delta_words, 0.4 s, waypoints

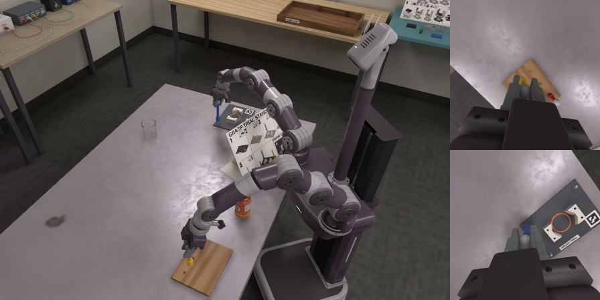R -30 1190 1719, -19 94 27, 81 -1 58, 23. L -121 1133 729, -35 93 -9, -24 0 97, 23. Base. Camera 1341, 1 67 74, 100 -1 0

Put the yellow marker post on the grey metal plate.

R right 1 down 10 away 1 close 23 L right 0 close 22 B500500500
